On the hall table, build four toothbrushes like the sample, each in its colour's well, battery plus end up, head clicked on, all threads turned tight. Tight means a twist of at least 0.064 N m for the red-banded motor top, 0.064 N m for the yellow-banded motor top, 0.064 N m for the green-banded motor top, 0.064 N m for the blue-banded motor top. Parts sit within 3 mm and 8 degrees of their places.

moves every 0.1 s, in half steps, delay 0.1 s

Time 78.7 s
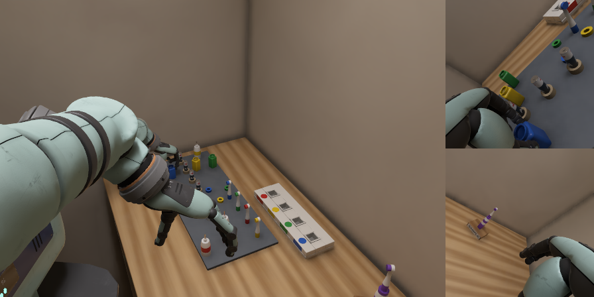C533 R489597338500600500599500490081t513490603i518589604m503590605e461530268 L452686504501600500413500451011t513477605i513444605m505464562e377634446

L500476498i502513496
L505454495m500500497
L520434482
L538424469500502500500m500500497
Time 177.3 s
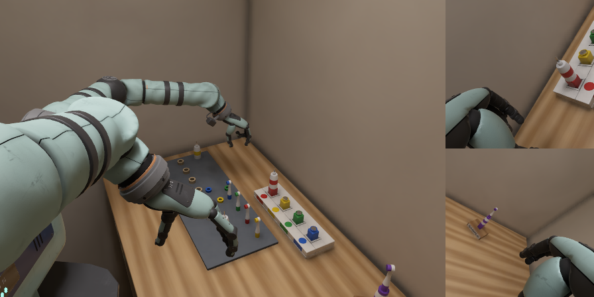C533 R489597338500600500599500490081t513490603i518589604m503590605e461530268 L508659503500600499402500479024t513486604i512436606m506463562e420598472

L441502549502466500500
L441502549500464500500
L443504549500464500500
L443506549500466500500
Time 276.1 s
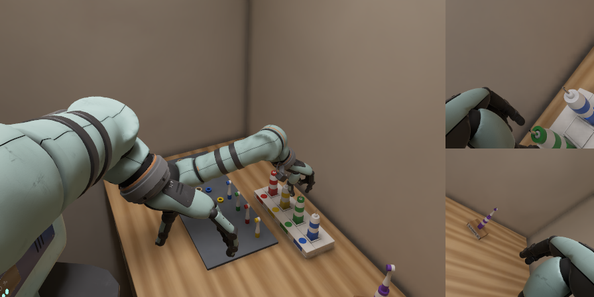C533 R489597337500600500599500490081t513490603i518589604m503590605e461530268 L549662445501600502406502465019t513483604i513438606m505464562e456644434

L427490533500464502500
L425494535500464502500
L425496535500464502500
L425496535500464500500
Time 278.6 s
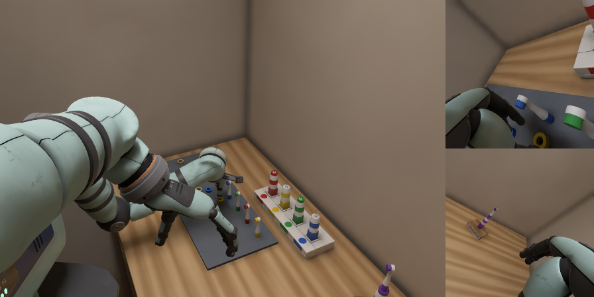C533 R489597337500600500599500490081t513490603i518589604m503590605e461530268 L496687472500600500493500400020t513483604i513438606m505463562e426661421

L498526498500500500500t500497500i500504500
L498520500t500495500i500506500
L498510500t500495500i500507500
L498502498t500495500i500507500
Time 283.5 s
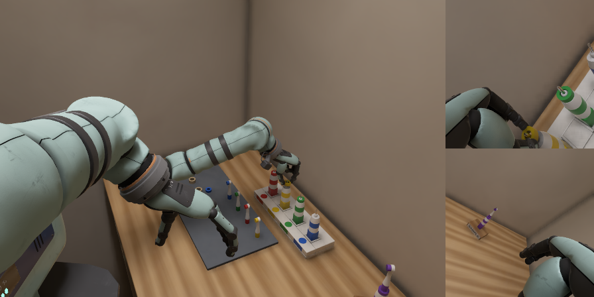C533 R489597338500600500599500490081t513490603i518589604m503590605e461530268 L546667459503600502403503474008t515476604i514449606m505462552e453642439

L498508498
L498502498
hold
hold
Lt500489497
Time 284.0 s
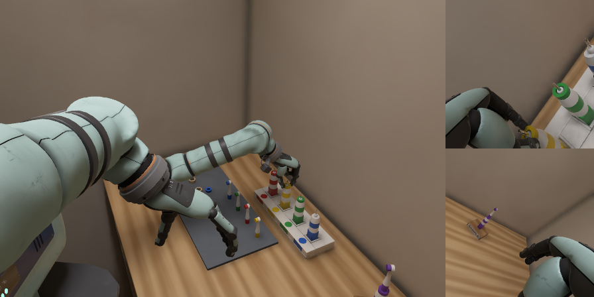C533 R489597337500600500599500490081t513490603i518589604m503590605e461530268 L546668459503600502403503474008t515476604i514449606m505462552e452643439

Lt500491498i501510497
Lt500497499i500503499
L498494498t500501500i500499500
Lt500501500i500499500
Lt500502500i500498500
Lt500502500i500498500
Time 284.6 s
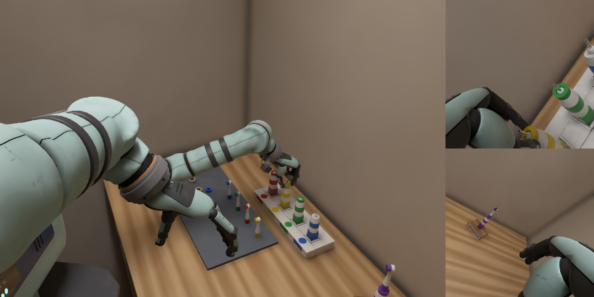C533 R489597338500600500599500490081t513490603i518589604m503590605e461530268 L546668459503600502403503474011t515478605i513447606m505462552e453643439

Lt500506500i500494500m500500501
Lt499507500i500492499m500501505
Lt499505500
Lt498501500i499497499m500500505
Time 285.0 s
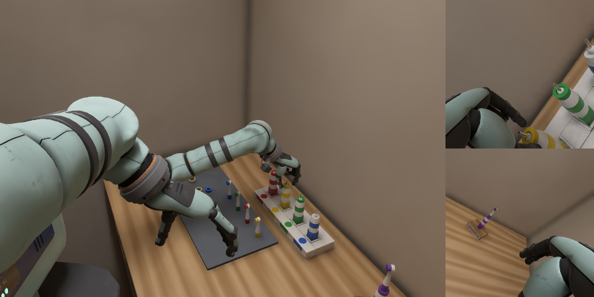C533 R489597338500600500599500490081t513490603i518589604m503590605e461530268 L546668459503600502403503474020t514484605i513440606m505463556e453643439

L496486500i499499500m500500505
L494468499500496500500m500500505
L477462507500490500500
L447468520500480500500
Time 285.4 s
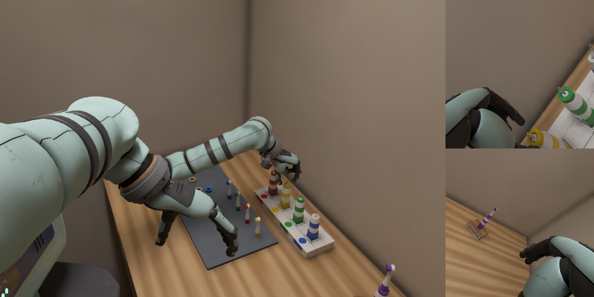C533 R489597338500600500599500490081t513490603i518589604m503590605e461530268 L544663460503600502404503471020t513483605i513438605m506463562e452642440

L422480530500474502500
L411492537500472502500
L406500539500470502500
L406504539498470502500
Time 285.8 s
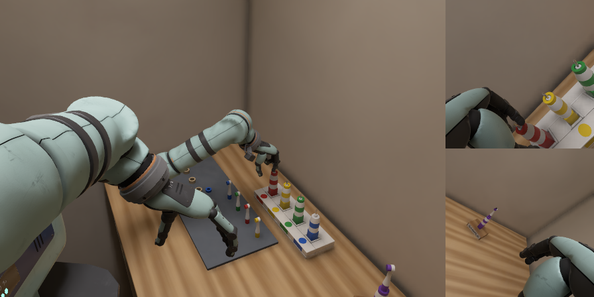C533 R489597338500600500599500490081t513490603i518589604m503590605e461530268 L526661467502600502413503452020t513483605i513438606m506463562e439647441

L408508539498470502500
L408512539500470502500
L409516537500470502500
L409524537500468502500
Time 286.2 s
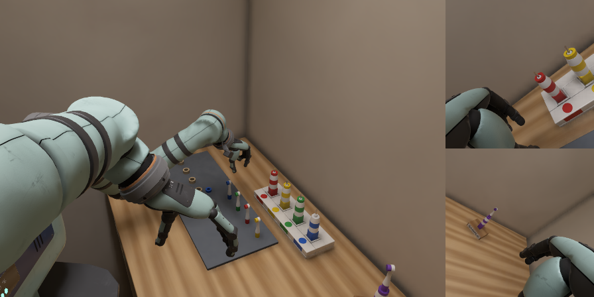C533 R489597337500600500599500490081t513490603i518589604m503590605e461530268 L507664476501600501426502433020t513483605i513438606m506463562e424652440

L413534535500470502500
L419544532500470502500
L432554528500470500500
L451562520500474500500
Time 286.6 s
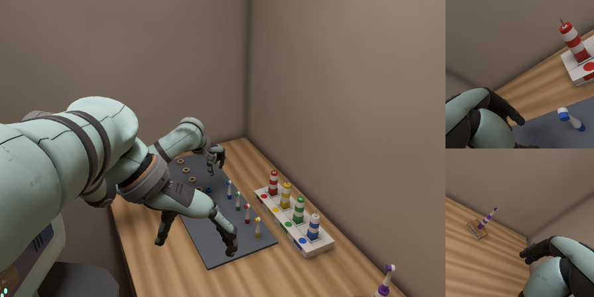C533 R489597338500600500599500490081t513490603i518589604m503590605e461530268 L490675484501600501443501418020t513483605i513438606m506463562e412655436

L470558510500480502500
L486546502500486502500
L496526500500492500500
L498508498
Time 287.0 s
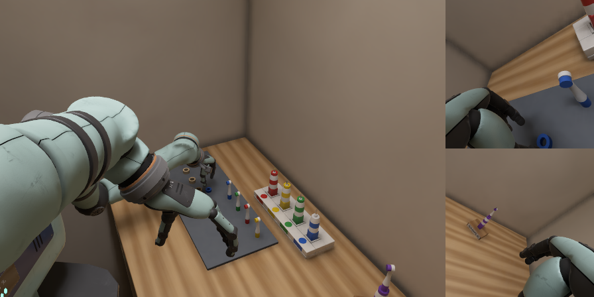C533 R489597338500600500599500490081t513490603i518589604m503590605e461530268 L486685485500600500453500412020t513483605i513438606m506463562e410657432

hold
hold
hold
L498506500
L500518498
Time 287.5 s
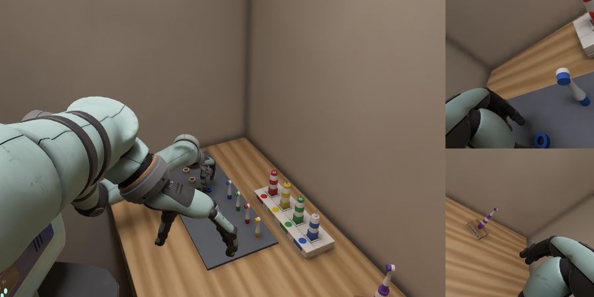C533 R489597338500600500599500490081t513490603i518589604m503590605e461530268 L486686485500600500453500412020t513483605i513438606m506463562e409657432

L500526498
L498528500t500497500i500504500
L496520500t500494500i500506500
L498510498i500506500
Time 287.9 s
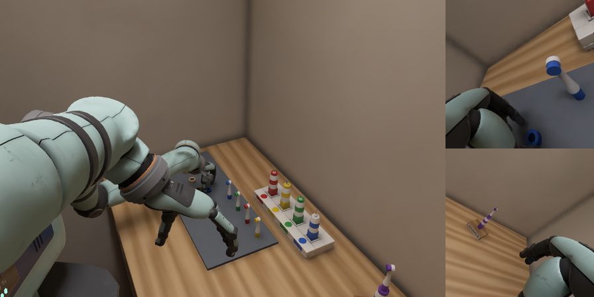C533 R489597338500600500599500490081t513490603i518589604m503590605e461530268 L486692485500600500453500412018t513482605i513440606m506463562e409658431

Lt500495500i500506500
Lt500495500i501506500
Li501507500
Lt500499499i501504499
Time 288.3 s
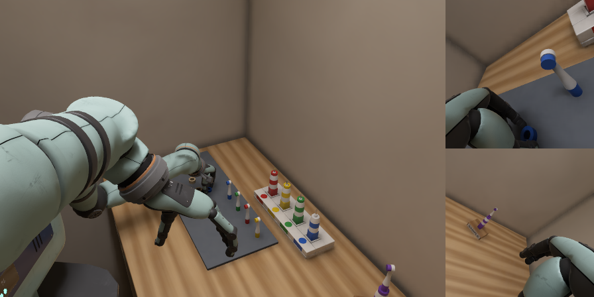C533 R489597337500600500599500490081t513490603i518589604m503590605e461530268 L486693485500600500453500412010t513476605i513445606m506463562e409658431

Lt500495498i501507497m500500499
Lt501491497i502511496m500500497
Lt501488497i501511497
Li501510497m500500497
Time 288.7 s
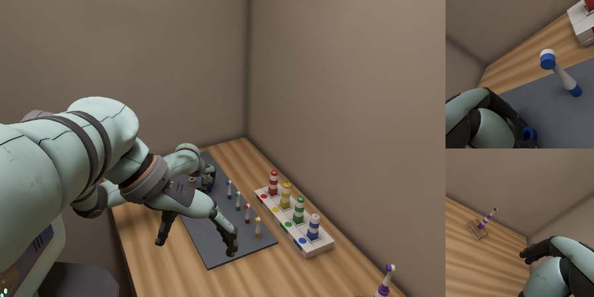C533 R489597338500600500599500490081t513490603i518589604m503590605e461530268 L486693485500600500453500412008t513476604i513448605m506463560e409658431

Lm500500497
hold
L498494500m500500497
L498478498500504500500
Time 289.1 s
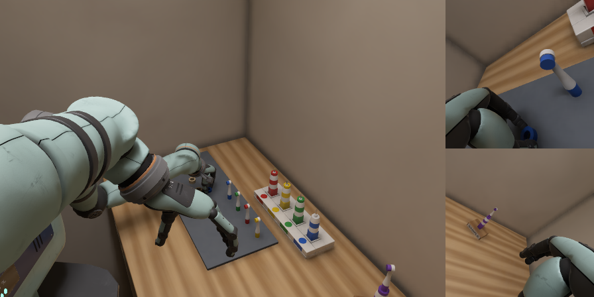C533 R489597337500600500599500490081t513490603i518589604m503590605e461530268 L486693485500600500453500412008t512476604i513448605m506463557e409658431

L503454494500510500500
L512432487500518500500t502489497m500500498e501486524
L525418479500526500500
L543418465500530500500
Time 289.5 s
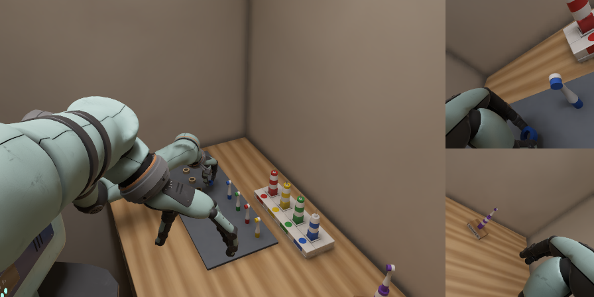C533 R489597338500600500599500490081t513490603i518589604m503590605e461530268 L489680483500600500442500419008t513476604i513448605m506463554e409655435

L558428453500532500500
L568440444500534500500
L572452439500534500500
L576460437498532500500
